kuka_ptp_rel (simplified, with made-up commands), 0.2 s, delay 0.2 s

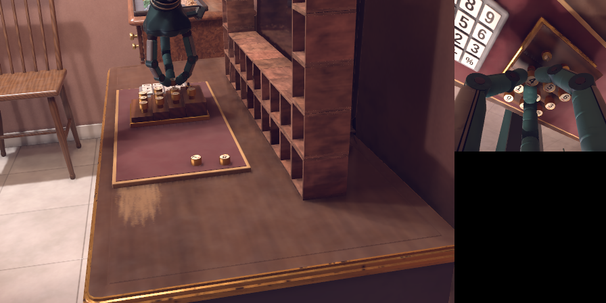R joints 43 14 73 40 -86 91, 405 -204 835, 0 0 -100, -72 -70 0, 11, tips 0 -13 151, 13 8 151, -12 7 151. Torso joints 804. Base. Camera -482 -825 1143, 80 45 -41, 47 -88 -5

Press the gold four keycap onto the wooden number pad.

PTP_REL {A1 -0.01, A2 0.48, A3 -2.38, A4 0.12, A5 1.42, A6 -1.20}
GRIP(19.0)
